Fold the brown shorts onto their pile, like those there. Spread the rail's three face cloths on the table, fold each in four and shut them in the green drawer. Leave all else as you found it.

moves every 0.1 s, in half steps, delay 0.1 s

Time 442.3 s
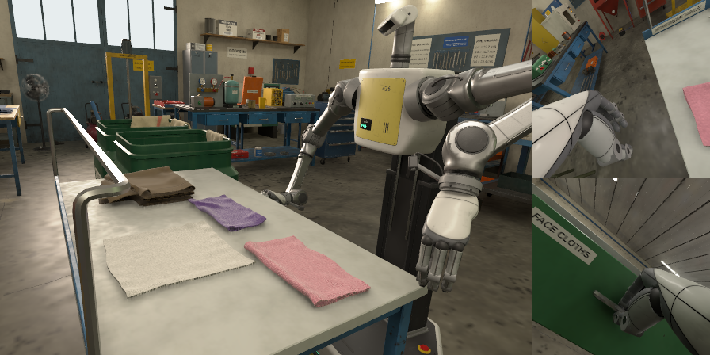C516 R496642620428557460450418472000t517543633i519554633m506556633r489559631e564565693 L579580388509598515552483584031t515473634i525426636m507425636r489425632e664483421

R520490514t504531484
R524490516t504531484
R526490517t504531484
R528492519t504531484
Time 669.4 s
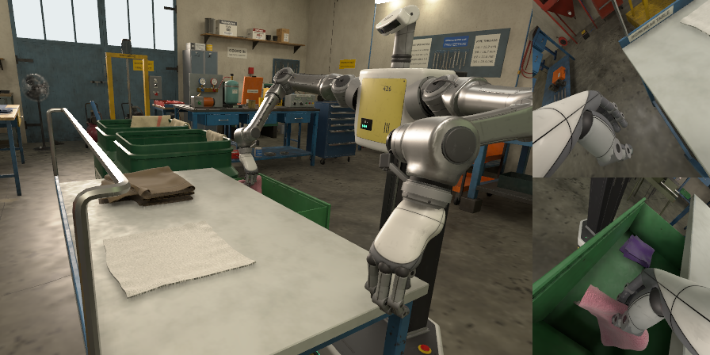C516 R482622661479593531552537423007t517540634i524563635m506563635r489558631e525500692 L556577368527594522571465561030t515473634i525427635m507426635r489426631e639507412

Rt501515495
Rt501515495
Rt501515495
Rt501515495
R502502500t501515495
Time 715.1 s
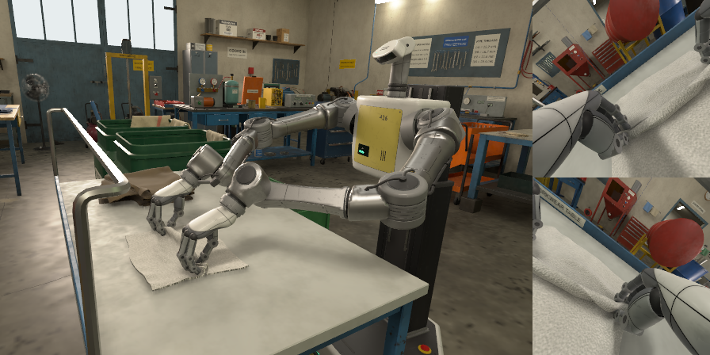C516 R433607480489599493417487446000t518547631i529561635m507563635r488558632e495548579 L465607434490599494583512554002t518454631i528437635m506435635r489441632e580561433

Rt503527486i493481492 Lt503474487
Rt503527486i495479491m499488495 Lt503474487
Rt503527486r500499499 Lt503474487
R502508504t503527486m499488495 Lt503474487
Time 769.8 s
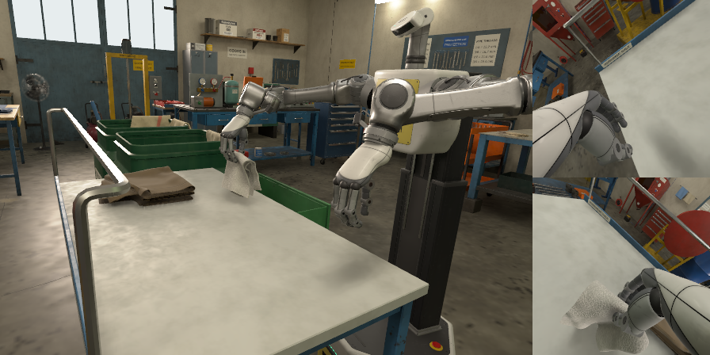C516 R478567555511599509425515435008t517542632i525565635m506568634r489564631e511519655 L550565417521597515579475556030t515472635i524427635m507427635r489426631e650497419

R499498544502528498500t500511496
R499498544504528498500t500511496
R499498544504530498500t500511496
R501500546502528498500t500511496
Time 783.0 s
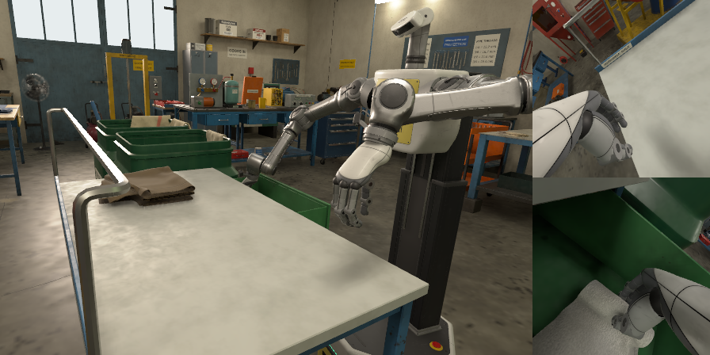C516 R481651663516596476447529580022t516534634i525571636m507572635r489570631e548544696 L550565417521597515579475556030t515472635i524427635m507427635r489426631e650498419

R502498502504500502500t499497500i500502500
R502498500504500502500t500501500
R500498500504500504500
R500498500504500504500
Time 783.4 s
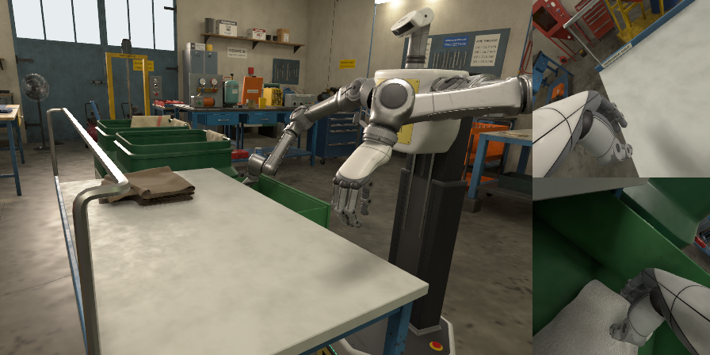C516 R481651663514597479446525581036t514525634i525577636m507577635r489576632e548544696 L550565418521597515579475556030t515472635i524427635m507427635r489426631e650498419

R502498502506500504500
R498496504508500506500
R496496506510500506500e494502494
R496494508512500508500
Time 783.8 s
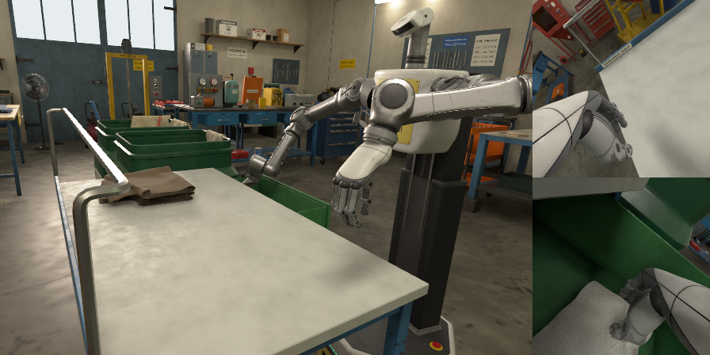C516 R481651664510598484446519582035t514525634i525577636m507576635r489576632e548545696 L550565418521597515579475556030t515472635i524427635m507427635r489426631e650498419

R496488510512500510500
R496486510512500508500
R496482510510500506500
R496478506508500506500
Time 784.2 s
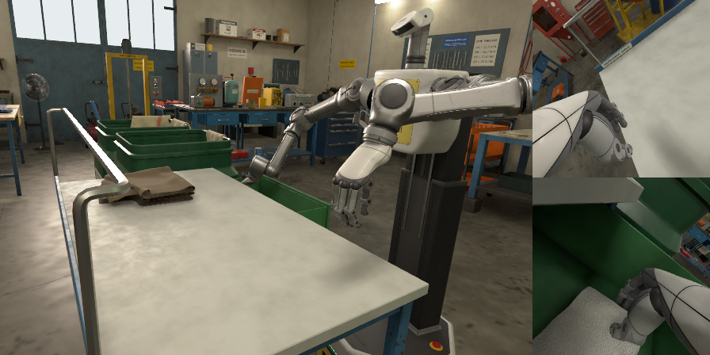C516 R480649666505600492445509583035t514525634i525577636m507576635r489576632e548545696 L550565417521597515579475556030t515472635i524427635m507427635r489426631e650498419

R498472506
R498462506
R500452504
R500446504
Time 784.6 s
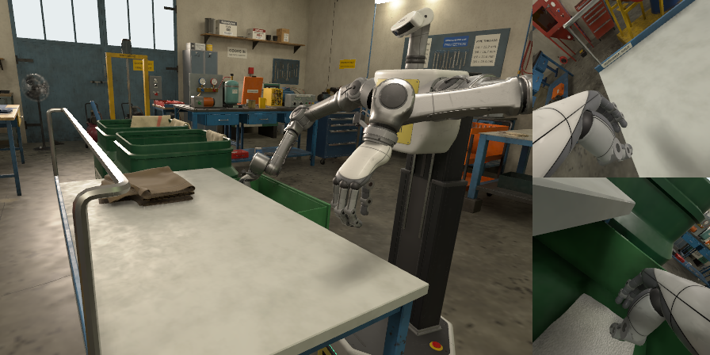C516 R479642668502600496445505583035t514525634i525577636m507576635r489576632e548541698 L550565417521597515579475556030t515472635i524427635m507427635r489426631e650498419

R500444502e494460512
R502446500
R502448500
R502448500498500498500
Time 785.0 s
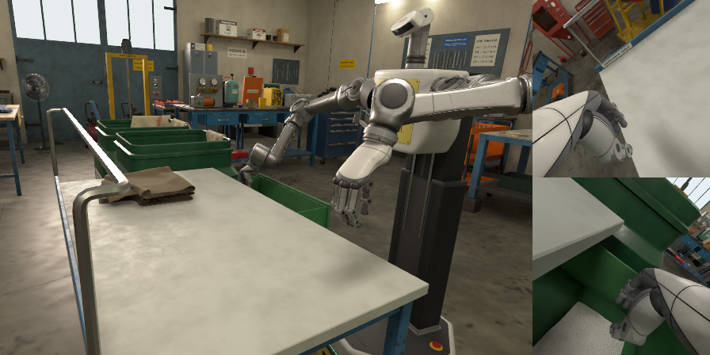C516 R479631668502600496445505583035t514525634i525577636m507576635r489576632e548533701 L550565417521597515579475556030t515472635i524427635m507427635r489426631e650498419

R502450500
R502452500498500498500
R504456500498500498500
R504458500498500496500
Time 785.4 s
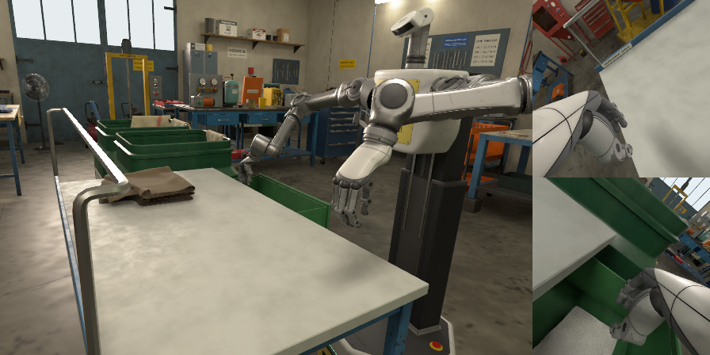C516 R479621667503600494445506583035t514525634i525577636m507576635r489576632e549526704 L550565418521597515579475556030t515472635i524427635m507427635r489426631e650498419

R504460500496500496500
R504464500
R504468500
R504472498498500498500
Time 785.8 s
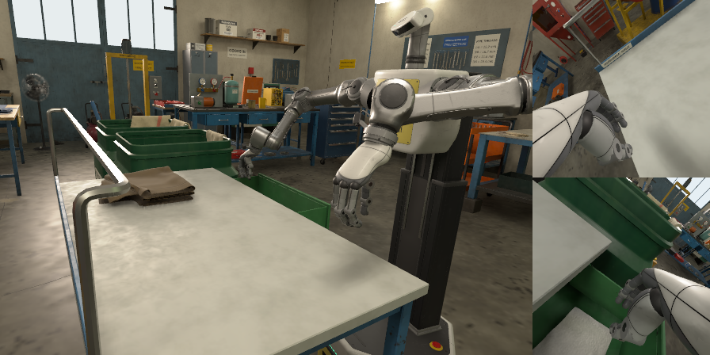C516 R480614667505600492445509583035t514525634i525577636m507576635r489576632e549520705 L550565418521597515579475556030t515472635i524427635m507427635r489426631e650498419

R502476498
hold
hold
hold
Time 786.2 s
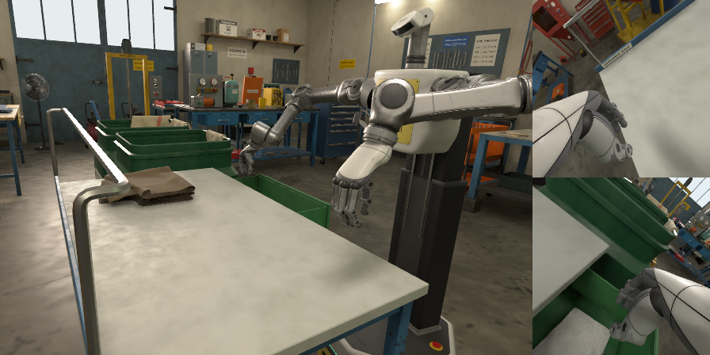C516 R480610667506599492445510583035t514525634i525577636m507576635r489576632e550518706 L550565417521597515579475556030t515472635i524427635m507427635r489426631e650498419

hold
R506500498498494500500t500501500i500498500m500499500r500498500
R508502496498488500500t501504500i500494500m500496500r500494500e498490500
R508504496498482498500e504490504
R506506496498480498500t501504500i500494499m500496500r500494500e502494502
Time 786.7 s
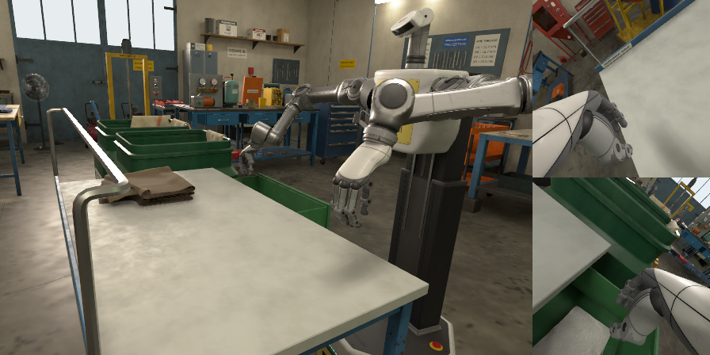C516 R480611666507599491440511580030t515527634i525573636m507574635r489573632e550516706 L550565418521597515579475556030t515472635i524427635m507427635r489426631e650498419

R508508494496478498500t501503500i500494499m500496500r500494500
R510508492496476498500t500503500i500495500m500496500r500494500
R512508494496474498500t501503500m500496500r500494500
R512510494496474496500t501503500i500496500m500496500r500494500
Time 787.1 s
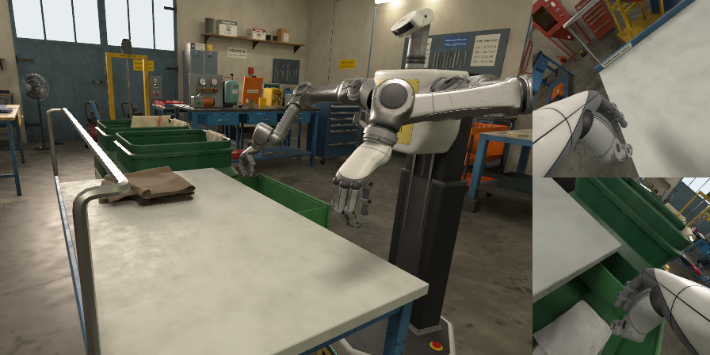C516 R482612665510599491430514570021t515531634i525567635m507570635r489566632e551515707 L550565418521597515579475556030t515472635i524427635m507427635r489426631e650498419

R512512494496472496500t501504500i500495500m500496500r500494500
R510514494496470496500i500495500m500496500r500494499
R510514494496470496500t501504500i500495500m500496500r500494499
R512514492496468494500t501504500i500495500m500496500
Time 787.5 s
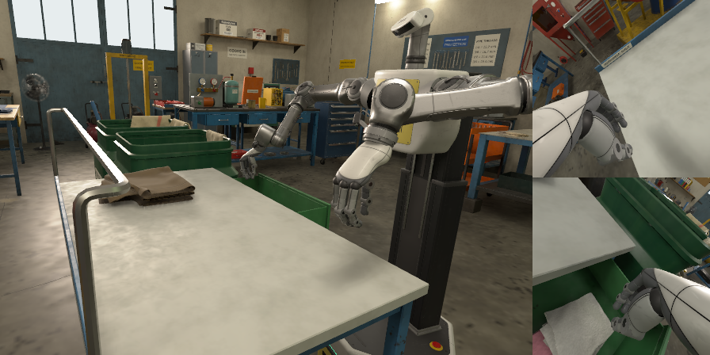C516 R484616663515598491416518551011t516535634i525561635m507565635r489558631e553514708 L550565418521597515579475556030t515472635i524427635m507427635r489426631e650498419

R514516492496468494500i500495500m500495500r500498500
R514518492496466494500t501504500i500496500m500495500
R512518494498466494500t501504500m500495500
R512516494498466492500m500495500
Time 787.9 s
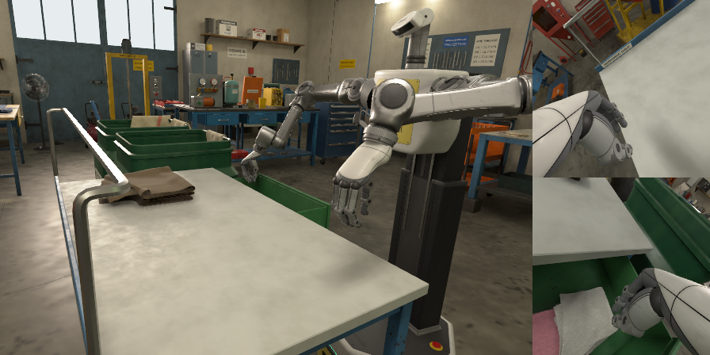C516 R487619662522597493407523529001t517540634i525556636m507559635r489555631e554514709 L550565418521597515579475556030t515472635i524427635m507427635r489426631e650498419

R512516494498466492500t501504500
R512518492498464492500
R510518494498466490500t501504501
R512518494500466490500t500501500i499498500m500499500
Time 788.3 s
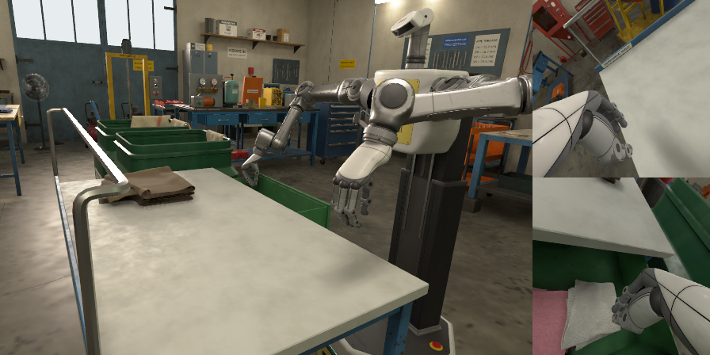C516 R489623660528596498404528508000t517543634i525555636m507555635r489555631e553514708 L550565418521597515579475556030t515472635i524427635m507427635r489426631e650498419

R512518494500466490500t501507497i499495498m500498499
R512520494500468492500t501509497i498494498m500497499
R512520496502470492500t501513495i498492496m500496498
R514522496502470492500t500504499i499497499m500499500
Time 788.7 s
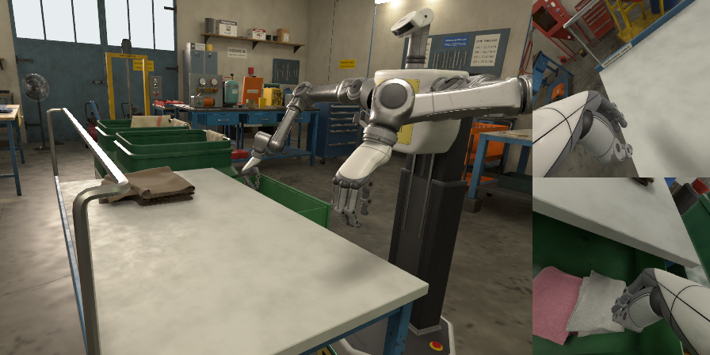C516 R492628659535593506408536482000t518545634i525555636m507554635r489555631e550516706 L550565418521597515579475556030t515472635i524427635m507427635r489426631e650498419

R512524496502472492500t500503499i500497499
R512526494504474492500i500498499
R512528494504476492500t501503499
R514530496502478494500
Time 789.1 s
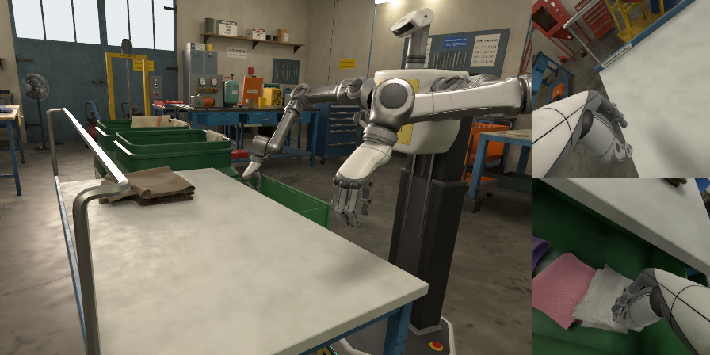C516 R494633659538591516416542465000t518545634i525555636m507554635r489555631e546519703 L550565418521597515579475556030t515472635i524427635m507427635r489426631e650498419

R514534498502480496500e484520484
R516540498504482496500e480524480
R514544498504484496500i499497499e486532482
R514544498502486496500e490534484
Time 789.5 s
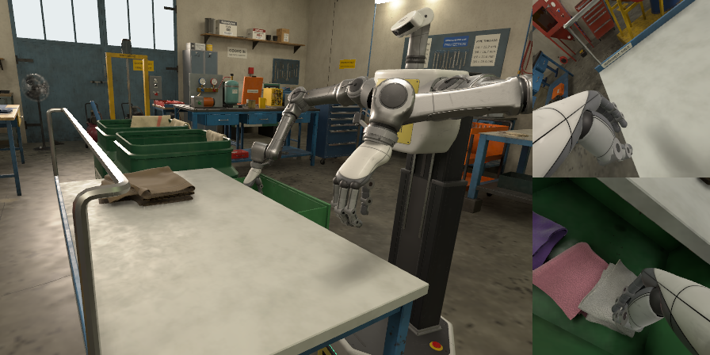C516 R496640658539589522423545455000t518545634i525556635m507554635r489555631e544522701 L550565418521597515579475556030t515472635i524427635m507427635r489426631e650498419

R508528500
R504510500
hold
hold
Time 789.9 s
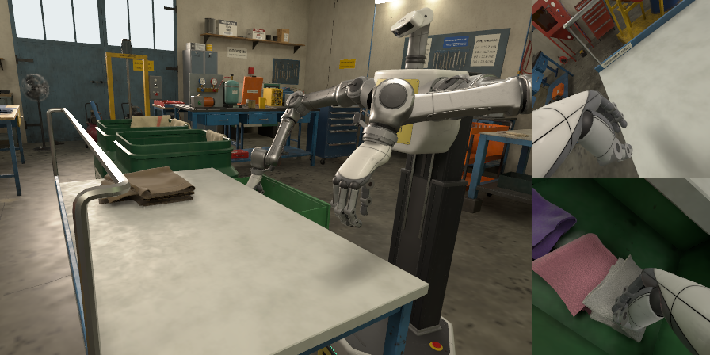C516 R498647658539588526427547451000t518545634i525556636m507554635r489555631e543527699 L550565418521597515579475556030t515472635i524427635m507427635r489426631e650498419

hold
R500500500
R500502500502498502500
R502504500
R502506500500500500500
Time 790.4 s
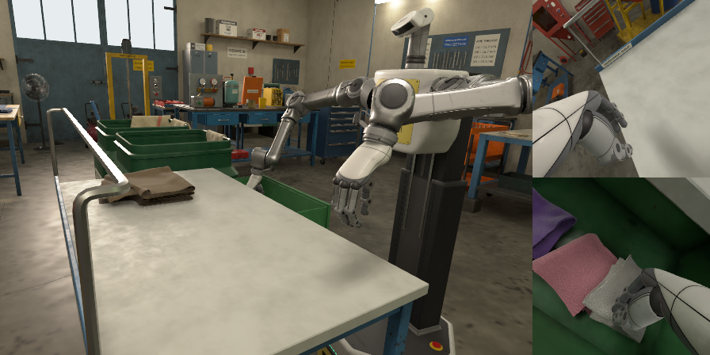C516 R498647658539588526426547451000t518545634i525556636m507554635r489555631e543527699 L550565417521597515579475556030t515472635i524427635m507427635r489426631e650498419

R502506500
R502506500
R502506500
R500504500
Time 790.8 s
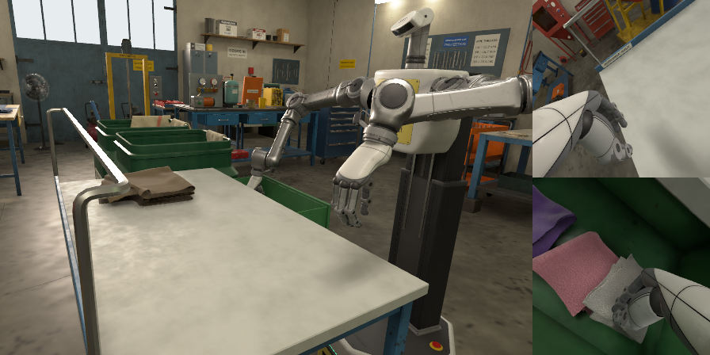C516 R498649658539588526427547451000t518545634i525556636m507554635r489555631e543529698 L550565418521597515579475556030t515472635i524427635m507427635r489426631e650498419

R502504500
R502506500
R502506500
R500506502
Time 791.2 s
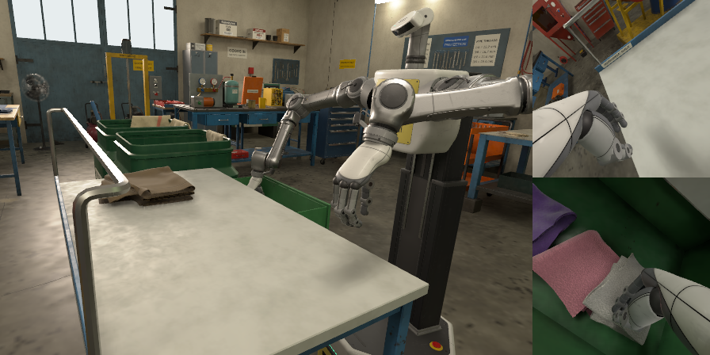C516 R498650658539588526427547451000t518545634i525556636m507554635r489555631e543530698 L550565418521597515579475556030t515472635i524427635m507427635r489426631e650498419

R502506502i499496499m500497499r500498500
R502506500t501509497i498491498m499496499r500496500
R502506500t501516494i497488496m499494497
R502506500t502517493
